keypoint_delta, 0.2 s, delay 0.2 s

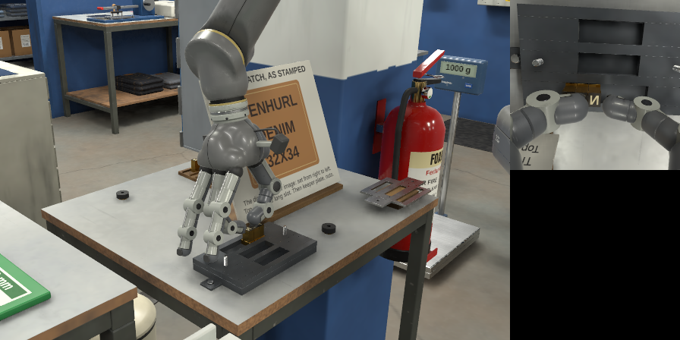R -8 403 806, 16 98 -14, -68 0 -73, 12, tips 0 -18 157, 30 107 169, 0 17 161, -30 108 170. Base. Camera 446, 0 35 94, 100 -1 0

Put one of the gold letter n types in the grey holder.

R499492500503500502497501496t500497501i500502499m500501500r500502499 B500500500
